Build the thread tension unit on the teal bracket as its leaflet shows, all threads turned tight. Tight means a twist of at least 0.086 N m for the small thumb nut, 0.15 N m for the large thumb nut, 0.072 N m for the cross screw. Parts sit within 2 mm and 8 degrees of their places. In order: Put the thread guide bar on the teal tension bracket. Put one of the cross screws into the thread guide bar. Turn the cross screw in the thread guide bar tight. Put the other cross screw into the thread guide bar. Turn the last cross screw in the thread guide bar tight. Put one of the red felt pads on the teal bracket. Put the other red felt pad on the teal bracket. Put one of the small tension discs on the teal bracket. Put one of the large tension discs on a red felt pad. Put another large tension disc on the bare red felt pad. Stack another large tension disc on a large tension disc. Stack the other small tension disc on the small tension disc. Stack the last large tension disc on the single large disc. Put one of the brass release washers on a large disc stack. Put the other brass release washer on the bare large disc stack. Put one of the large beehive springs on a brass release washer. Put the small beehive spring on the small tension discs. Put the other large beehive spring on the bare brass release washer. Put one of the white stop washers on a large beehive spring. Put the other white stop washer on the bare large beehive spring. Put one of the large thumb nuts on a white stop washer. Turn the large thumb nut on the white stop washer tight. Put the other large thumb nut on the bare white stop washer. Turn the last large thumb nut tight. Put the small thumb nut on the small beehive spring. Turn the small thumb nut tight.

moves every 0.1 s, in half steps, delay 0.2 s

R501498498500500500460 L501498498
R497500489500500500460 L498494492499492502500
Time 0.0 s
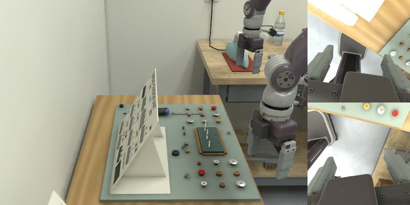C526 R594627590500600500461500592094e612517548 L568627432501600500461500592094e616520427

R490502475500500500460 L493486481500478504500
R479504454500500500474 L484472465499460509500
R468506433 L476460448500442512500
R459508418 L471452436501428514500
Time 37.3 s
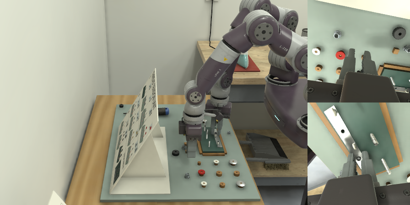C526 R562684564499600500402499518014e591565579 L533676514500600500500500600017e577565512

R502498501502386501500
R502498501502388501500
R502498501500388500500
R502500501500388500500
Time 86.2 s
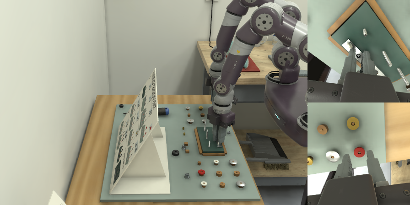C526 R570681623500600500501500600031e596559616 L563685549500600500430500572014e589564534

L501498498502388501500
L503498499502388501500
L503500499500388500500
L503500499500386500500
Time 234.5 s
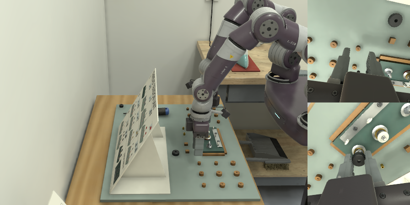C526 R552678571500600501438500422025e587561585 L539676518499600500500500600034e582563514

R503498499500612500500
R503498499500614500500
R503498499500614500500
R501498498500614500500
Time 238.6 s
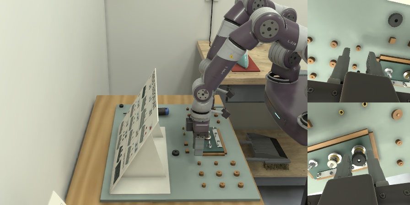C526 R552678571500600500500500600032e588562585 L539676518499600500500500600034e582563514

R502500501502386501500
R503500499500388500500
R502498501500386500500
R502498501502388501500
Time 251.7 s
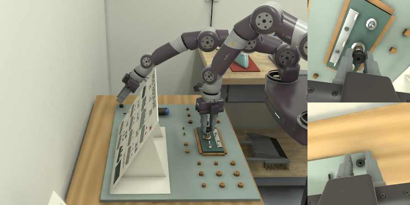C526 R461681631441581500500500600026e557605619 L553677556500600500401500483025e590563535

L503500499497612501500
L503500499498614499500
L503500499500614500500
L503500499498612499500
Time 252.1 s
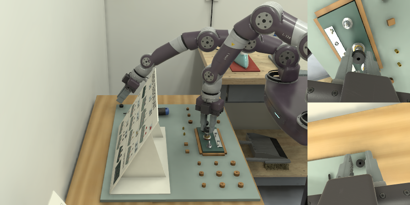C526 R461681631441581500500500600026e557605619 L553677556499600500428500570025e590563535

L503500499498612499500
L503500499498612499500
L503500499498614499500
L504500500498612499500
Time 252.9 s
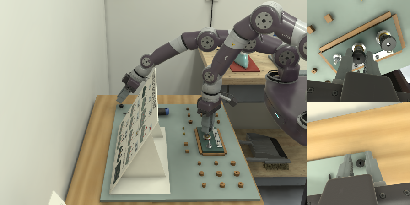C526 R461681631441581500500500600026e557605619 L553677556499600500569500572025e590563535

L504500498497612501500
L504500498497612501500
L504500498497612501500
L504500498497612501500
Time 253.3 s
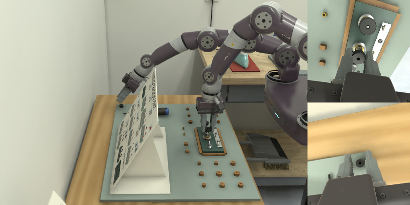C526 R461681632441581500500500600026e557605619 L553677556500600500600500497025e589563535

L504500498497612501500
L504500498498612499500
L504500498498612499500
L504500498498612499500
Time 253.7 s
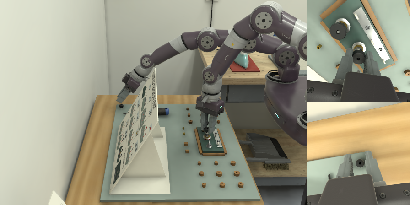C526 R461681632441581500500500600026e557605619 L553677556499600500565500424025e589563536

L504500498498612499500
L502500497498606499510
L504500498498566499507
L503498499500524500500
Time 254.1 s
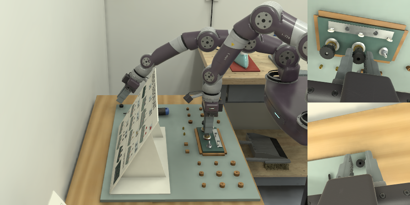C526 R461681631441581500500500600026e557605619 L553677556500600500488500401025e589563536

L501498498
hold
L501498498
hold
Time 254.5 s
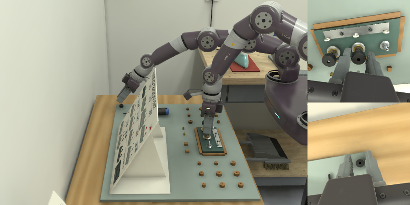C526 R461681632441581500500500600026e557605619 L553677556500600500469500405032e589563536

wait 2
L501498498500454500500
L501498498500408500500
L501500498502388501500
L501500498502388501500
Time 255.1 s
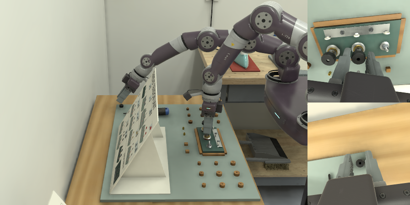C526 R461681632441581500500500600026e557605619 L553677556500600500481500402032e589563536

L503498499500386500500
L503498499500388500500
L501498498502388501500
L501498498502388501500
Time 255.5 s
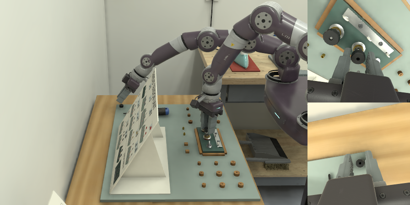C526 R461681632441581500500500600026e557605619 L553677556500600500560500420032e589563536

L503498499502386501500
L503498499500386500500
L501498498500386500500
L501500498502388501500
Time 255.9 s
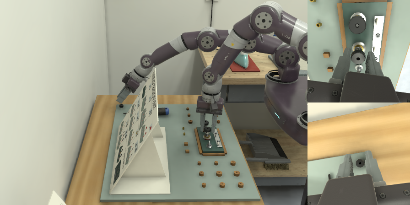C526 R461681632441581500500500600026e557605619 L553677556499600500600501491032e589563536

L503500499502388501500
L504498498503388499500
L501498498502388501500
L501498498502386501500
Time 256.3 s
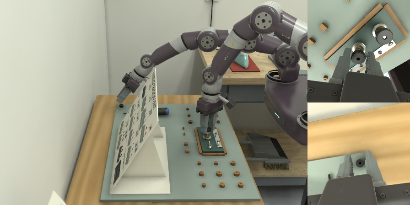C526 R461681632441581500500500600026e557605619 L553677556499600499573501568032e589563536

L503498499502388501500
L504498498502388501500
L503500499502388501500
L501500498503388499500
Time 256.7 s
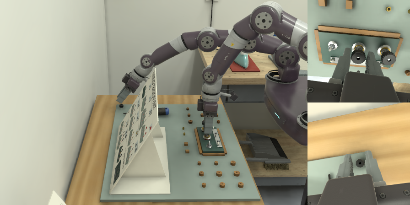C526 R461681632441581500500500600026e557605619 L553677556499600500498500600032e589563536

L501498498503386499500
L501498498502388501500
L501498498502388501500
L504498498502386501500
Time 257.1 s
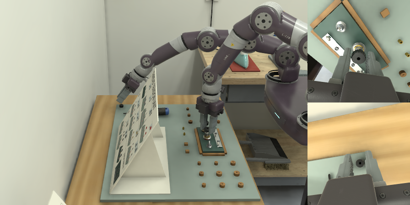C526 R461681632441581500500500600026e557605619 L553677556500600500424500566032e589563536

L504498498500388500500
L503498499500388500500
L500498500502386501500
L501500498502394501500
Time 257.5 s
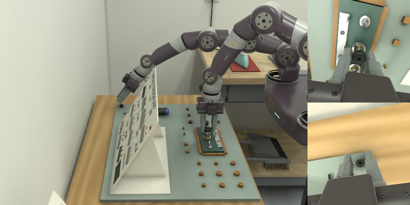C526 R461681632441581500500500600026e557605619 L553677556500600500401500488032e589563536

L502500497502434501500
L501498498500476500500
hold
L503498499499502502486
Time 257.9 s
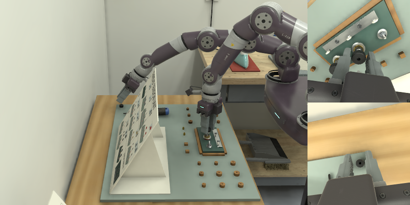C526 R461681632441581500500500600026e557605619 L553677556500600500432500427032e589563535

hold
L504498498500500500500
L503498499
hold
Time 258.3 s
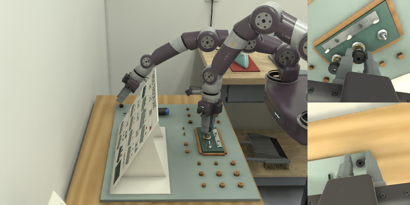C526 R461681631441581500500500600026e557605619 L553677556499600500433499426025e590563536

hold
L503498499500546500490
L503498499500594500500
L503498499498612499500
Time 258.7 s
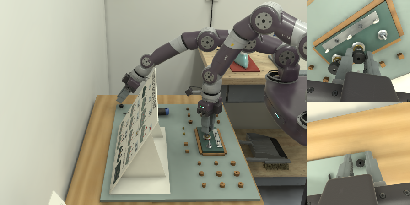C526 R461681631441581500500500600026e557605619 L553677556500600500431500428025e589563536

L503498499498612499500
L503498499498612499500
L503498499500614500500
L503498499500612500500
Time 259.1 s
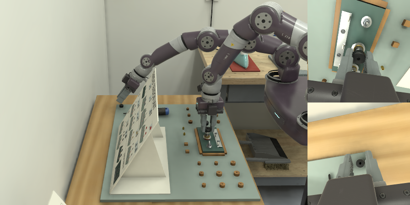C526 R461681631441581500500500600026e557605619 L553677556500600500400500502025e589563536

L503498499498612499500
L503498499498612499500
L503498499498614499500
L503498499498612499500
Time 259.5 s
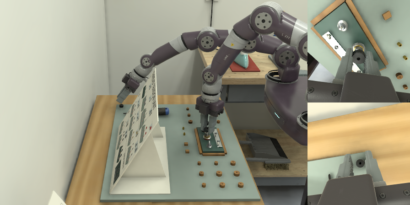C526 R461681631441581500500500600026e557605619 L553677556500600500434500575025e589563536

L503498499498612499500
L503498499497614501500
L503498499497614501500
L503498499497612501500
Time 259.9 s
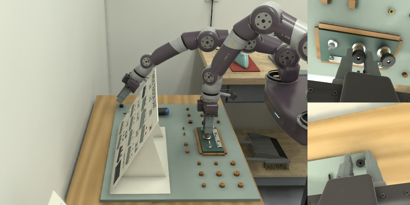C526 R461681631441581500500500600026e557605619 L553677556500600500512500599025e589563536

L503498499498612499500
L503498499498612499500
L503498499497614501500
L503498499497614501500
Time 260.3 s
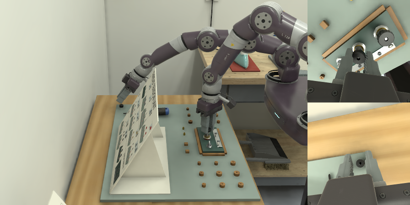C526 R461681631441581500500500600026e557605619 L553677556500600500582500557025e589563536

L503498499497614501500
L503498499499612502500
L503498499500612500500
L503498499498614499500
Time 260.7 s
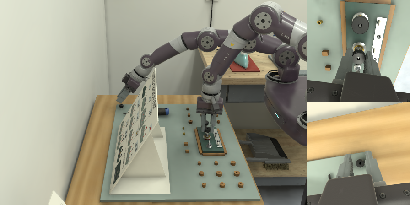C526 R461681631441581500500500600026e557605619 L553677556500600500597500477025e589563536

L503498499498614499500
L503498499498612499500
L503498499500612500500
L503498499498612499500
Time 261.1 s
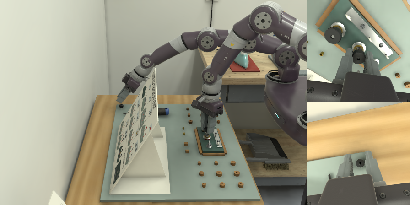C526 R461681631441581500500500600026e557605619 L553677556500600500548500412025e589563536

L503498499498606499510
L503498499500566500507
L503498499500524500500
hold
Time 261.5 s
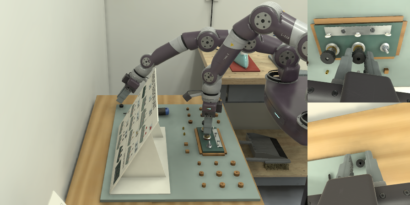C526 R461681631441581500500500600026e557605619 L553677556500600500473500404035e589563536

hold
hold
L502498497500452500500
L502498497502406501500
L501498498502388501500
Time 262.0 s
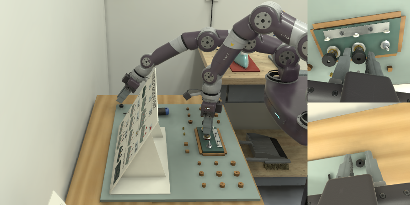C526 R461681632441581500500500600026e557605619 L553677556500600500469500405032e589563536

L503498499502388501500
L503500499500388500500
L501500498500388500500
L501498498500386500500
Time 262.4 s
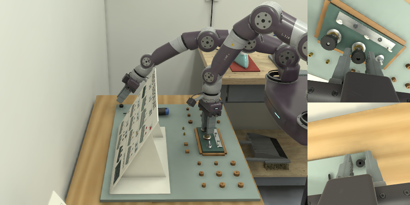C526 R461681632441581500500500600026e557605619 L553677556500600500542500409032e589563536

L501498498502386501500
L503498499502386501500
L503498499502388501500
L501498498500388500500
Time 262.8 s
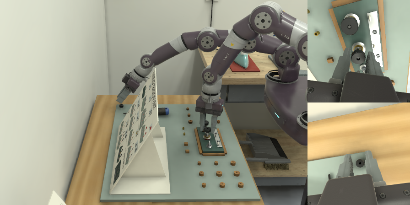C526 R461681632441581500500500600026e557605619 L553677556500600500596500471032e589563536

L501498498500386500500
L503498499502388501500
L503498499502388501500
L502498497502386501500
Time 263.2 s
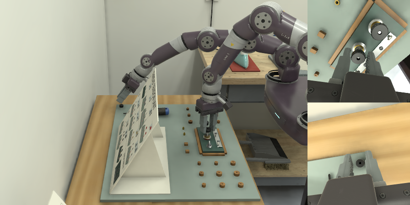C526 R461681632441581500500500600026e557605619 L553677556500600499586501552032e589563536

L501500498502386501500
L503500499502386501500
L503498499503388499500
L501498498502388501500
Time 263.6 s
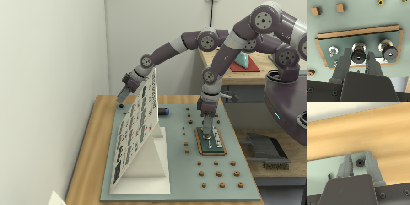C526 R461681632441581500500500600026e557605619 L553677556499600499519501598032e589563536

L501498498502388501500
L504498498502388501500
L504498498502386501500
L501500498502388501500
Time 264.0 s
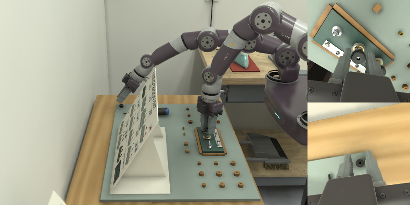C526 R461681632441581500500500600026e557605619 L553677556500600499440500580032e589563536

L501500498502388501500
L501498498502388501500
L503498499502386501500
L503498499502386501500
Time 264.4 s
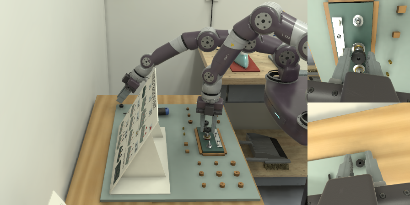C526 R461681632441581500500500600026e557605619 L553677556500600500400500509032e589563536

L503498499502394501500
L501498498500434500500
L502498497500476500500
hold
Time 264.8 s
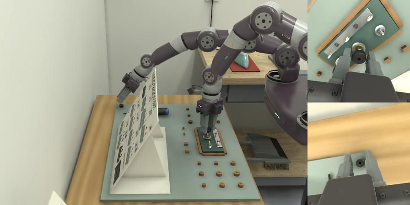C526 R461681632441581500500500600026e557605619 L553677556500600500426500433032e589563536

L503500499500500500486
hold
L501498498
hold
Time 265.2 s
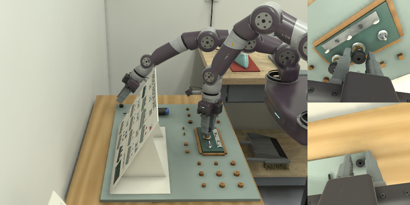C526 R461681631441581500500500600026e557605619 L553677556500600500433500426025e589563536

hold
L503498499500500500490
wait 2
L503498499500548500500
L503498499500594500500
